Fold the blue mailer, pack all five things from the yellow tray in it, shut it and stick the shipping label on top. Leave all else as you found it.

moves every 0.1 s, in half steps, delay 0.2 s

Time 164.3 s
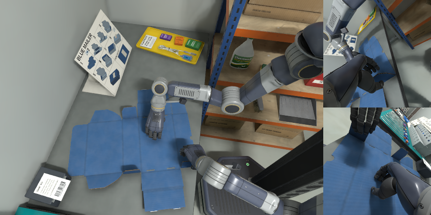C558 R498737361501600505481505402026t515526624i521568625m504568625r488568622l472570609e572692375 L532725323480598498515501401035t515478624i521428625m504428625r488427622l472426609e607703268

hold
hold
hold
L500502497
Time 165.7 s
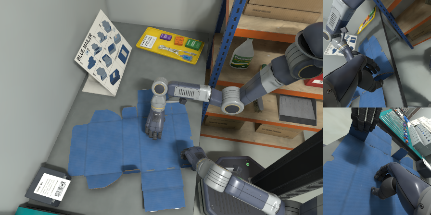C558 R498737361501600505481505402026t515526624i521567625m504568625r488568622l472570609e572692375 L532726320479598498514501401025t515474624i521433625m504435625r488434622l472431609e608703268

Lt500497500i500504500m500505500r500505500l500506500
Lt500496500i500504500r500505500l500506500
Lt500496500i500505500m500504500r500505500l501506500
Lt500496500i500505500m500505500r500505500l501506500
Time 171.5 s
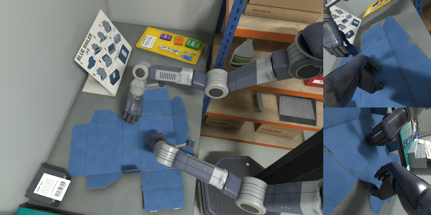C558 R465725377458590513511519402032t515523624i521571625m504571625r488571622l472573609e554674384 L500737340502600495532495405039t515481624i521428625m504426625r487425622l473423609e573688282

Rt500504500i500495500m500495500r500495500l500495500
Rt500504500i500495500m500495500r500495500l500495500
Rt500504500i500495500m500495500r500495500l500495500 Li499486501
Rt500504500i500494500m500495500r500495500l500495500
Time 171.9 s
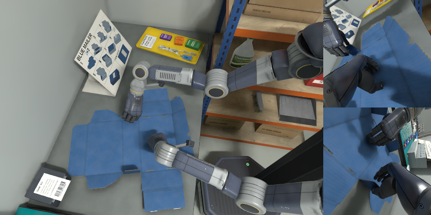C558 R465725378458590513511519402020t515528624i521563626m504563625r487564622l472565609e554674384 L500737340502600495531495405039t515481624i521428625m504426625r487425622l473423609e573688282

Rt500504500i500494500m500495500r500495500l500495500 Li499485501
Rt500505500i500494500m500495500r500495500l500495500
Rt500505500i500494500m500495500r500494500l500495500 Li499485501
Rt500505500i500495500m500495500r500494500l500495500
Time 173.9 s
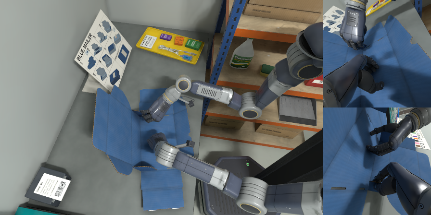C558 R485728376439576521469501405000t510537624i521548625m505550624r487552623l466550609e594701375 L500737340501600496532496405043t515481624i520421626m504424626r487425622l473423609e573688282

Li500497500
Li500498500
R503522502 Lm499500500
L506500492t500509500i500489500m500490500r500491500l500491500
Rl511498500 L506458482t500517500i500479499m500483500r500484500l500485499
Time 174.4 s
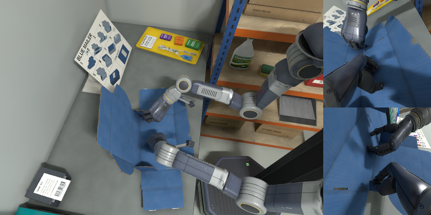C558 R486729376440577521468501405000t510538624i521548625m505550624r487552623l464550609e595701375 L500737340501600496532496405042t515481624i521422626m504425626r487425622l473423609e573688283

Rl509499500 L498426466503494502500t500524500i500472497m500472498r500479499l499481496
L493422440516486509500t500523498i500484498m500476498r500480500l499482494
L491438418523480512500i500494499m501487499
L486448405529476514500r500493500l500494497
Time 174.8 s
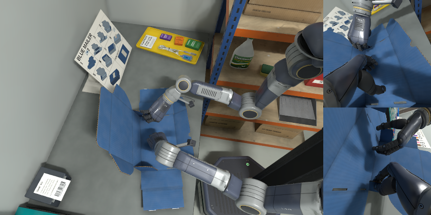C558 R486729376440577521468500405000t510538624i521548625m505550624r487552623l464550609e595701375 L500728336501600496533496406079t515497625i521400625m503407626r487409622l473408607e573689281

L485454399531474515500r500495500
L487458400531474515500
L492470400530476517500
L502490397527478518500
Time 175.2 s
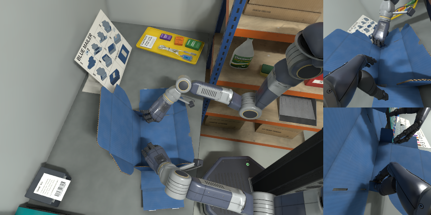C558 R486729376440577521468501405000t510538624i521548625m505550624r487552623l463550609e595701375 L497716318489598516548519415096t515512623i521394624m504393625r487395622l472396602e583696273

L513508395524480518500
L518520396523482520500
Rl510498500 L517536410520486517500
L513556435515490514500
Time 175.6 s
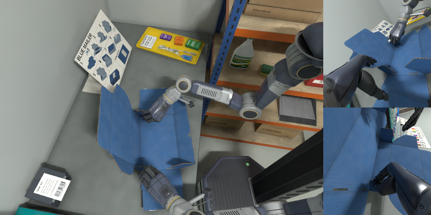C558 R486729376440577521467501405000t510538624i521548625m505550624r487552623l463550609e595701375 L497713296472590533557543430096t515512623i521394624m504394625r487393622l472396602e596700268

L507562470510494507500
L502552511
L495522534497486498500
L489480534493466492500
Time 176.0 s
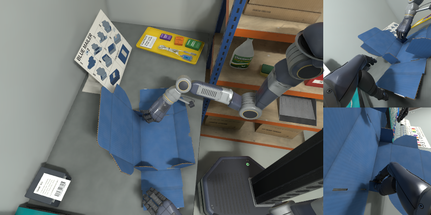C558 R486729376440577521467501405000t510538624i521548625m505550624r487552623l463550609e595701375 L499723281460582541557557441096t515512623i521394624m504394625r487393622l472396602e604702268

L487456528491452488500
L489458522492448487500
L490466520494450488500t504499501
Rl511498499 L490472523496452489500t506499501
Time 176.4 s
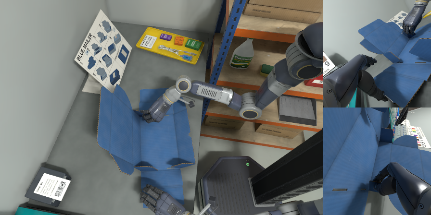C558 R486729376440577521467501405000t510538624i521548625m505550624r487552623l463550609e595701375 L497722286457586528572551453096t512513622i521394624m504394625r487393622l472396602e611703269

L492478524496452489500t507498501
L494480528498450486500t510498501
L495480534500450480500t512499501
L496480542499450474500t512499501
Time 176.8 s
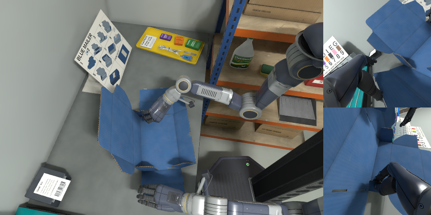C558 R486729376440577521467501405000t510538624i521548625m505550624r487552623l464550609e595701375 L495715288459591509588542480096t508512622i521394624m504394625r487393622l472396602e612703269

R505524506 L501486553501458468500t511500500
R511530508496506495500 L505492571501484466500
R516536509495508494500l509498500 L507500578502506467500t504500499
R518542509495506494500 L506502552500508480500t502499500
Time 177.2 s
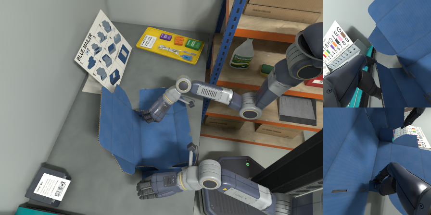C558 R486729376440577521467501405000t510538624i521548625m505550624r487552623l464550609e595701375 L495712295473596498596527508096t518511623i521394624m504394625r487393622l472396602e599701275

R518548509 L503500520500504493500t502499500
R518552506
R516554505 Lt501500500
R514552505
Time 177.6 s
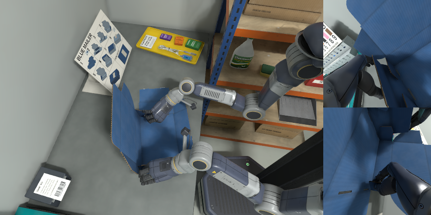C558 R487731376438576522465498407000t510538624i521548625m505550624r487552623l462551609e599702374 L497712307491600499599509508096t521509623i521394624m504394625r487393622l472396602e591698280

Lt499500500m500499500
Lt497500500
Lt496500500
Lt498502500
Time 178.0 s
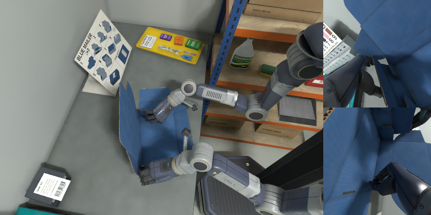C558 R488732377436574523464498407000t510538624i521549625m505551624r487552623l461550609e601702374 L497712306492600500599508508096t522509623i521394624m504395625r487393622l472396602e591698280

Lt498503500m500498500
L498500503t499503500
R510542503501500488500 L522508504510500500500
R509534502507500500500 L555518503523502500500
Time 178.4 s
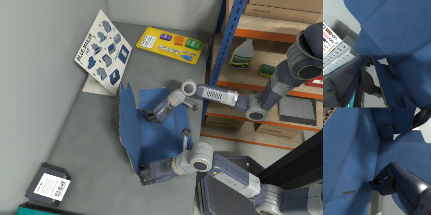C558 R489732377436573523464498407000t510538624i521549625m505551624r487552623l461550609e601702374 L497712306491600500599508508096t518510623i521394624m504394625r487393622l472396602e591698280

R506522499510500510500 L576524502530504500500t498500500
R500496497513502520500l501499499 L585522503532504501500t498500500m500501500
R499496494522500511500l496500500 L582526507524500511500i502502501
R499500494531498495500t509536481l494500500 L580530510512494527500
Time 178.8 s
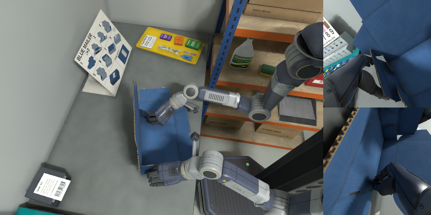C558 R489735377432568527464501407000t510538624i521549625m505550624r487550622l470550610e606703373 L507715307492599514599507508096t516512623i520393624m504393625r487393622l472396602e602702274

R501502498522500487500l504497499 L575532513505488536500
R503506500505502484500 L568532516506488539500i501502501
R503510500493502482500 L550528520508482536500
R503512502490502483500i498479489r500499499 L526522522510474530500
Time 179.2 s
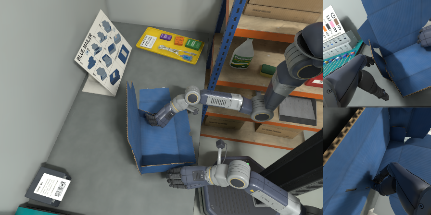C558 R489734376430561537465515408000t511537624i521550625m505550624r488548622l468552610e606703373 L522720309478594525597520513096t515512623i521394624m504394625r487393622l472396602e627702261

R505516504488500483500 L509518524512470527500
R505518504488500483500 L504518525512470527500
R503516502492502487500 L500510520509478522500
L499502512
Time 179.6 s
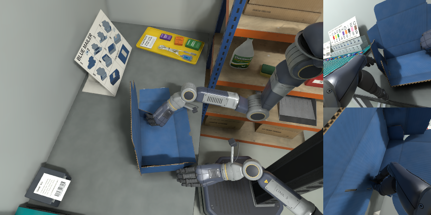C558 R489734376439572534465514407000t511538624i520550625m505549624r488548621l473548609e601702373 L530725313448582524584543533096t515512623i521394624m504394625r487393622l472396602e634699254

R504514501
Li502502501
Rt508536482m499494497r500499500
R504516501 L494502511503496502500
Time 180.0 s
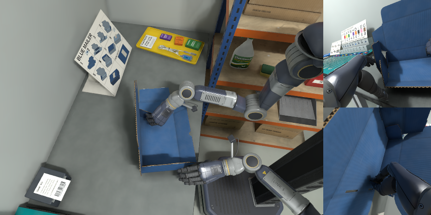C558 R489735377442575532465513407000t511538624i520550625m505549624r488548621l473548609e599702373 L529726315439576522576549543096t515512623i521394624m504394625r487393622l472396602e631700255

R504518501 L489504522511490506500
R504520501 L483500520511492496500
R504522501 L476490509507498480500
R503524500 L470484503503502472500
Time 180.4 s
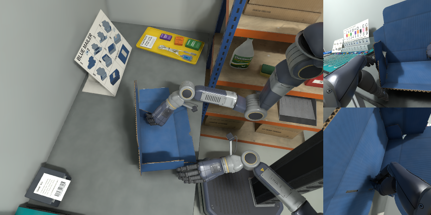C558 R489735377442575533465513407000t510538624i520550625m503549623r487549621l473548609e600702373 L528727318436574523573547549096t515512623i521394624m504394625r487393622l472396602e629701257

L466480502502506471500
Ri499480490r501496498 L462482501497506478500
L458482503491502486500
L456486505486500495500t501498501
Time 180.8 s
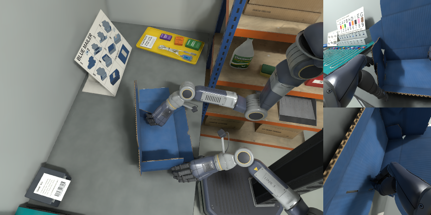C558 R489735376442575533464513407000t510538624i520550625m503549623r487549621l473548609e600702373 L523724318452584526581531549096t514513623i521395624m504394625r487393622l472396602e624702261

L457490508482500504500t502497501
L461494509477498510500t503496502i502500500
L467498511475496514500t503494502
L477502508480498513500t503493503
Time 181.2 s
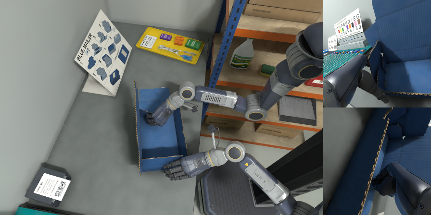C558 R489735376442575533464513407000t510538624i520550625m503549623r487548621l473548609e600702373 L516721319453587517582535546096t513516621i521395625m504394625r487393622l472396602e615703266

L486502505t503494502i502498500
L490500503496500502500
Li502498499
Lt504493502
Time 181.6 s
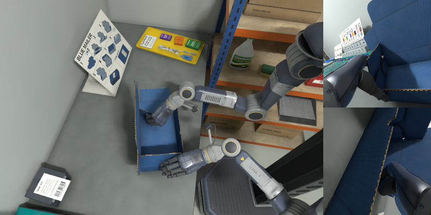C558 R489735376442575533464513407000t510538624i520550625m503549623r488548621l473548609e600702373 L513721319448585507579545543096t514514622i521395625m504394625r487393622l472396602e611703268

R504522501
hold
L494498501t504494502
hold
hold
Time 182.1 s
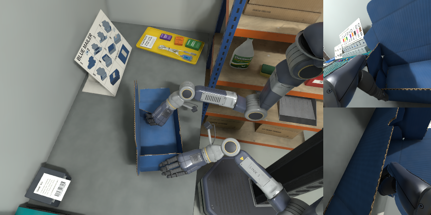C558 R489735377442575533464513407000t510538624i520550625m503549623r488548621l473548609e600702373 L512721319448585507579545542096t514513623i522393623m504394625r487393622l472396602e611703268

Lt505493502i501502500
hold
Li500503501
Lt505493502i500505502
Lt505492502i500507503
Li500509503
Lt505493502i500510503
Lt505494501i500509502
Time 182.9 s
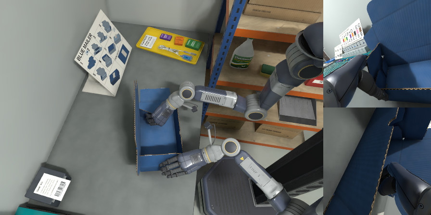C558 R489735377442575533464513407000t510538624i520550625m503549623r488548621l473548609e600702373 L512721319448585507579545542096t515512623i521395624m504394625r487393622l472396602e611703268

Lt504495501i501509502
Lt504496501
hold
Li501508502
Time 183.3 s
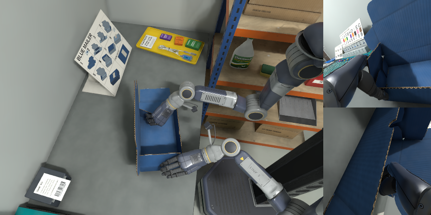C558 R489735377442575533464513407000t510538624i520550625m503549623r488548621l473548609e600702373 L512721319447585507578545542096t516511623i520399625m504394625r487393622l472396602e611703268

hold
Li501508502
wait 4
Lt503496500
hold
hold
Lt504497501i501506501
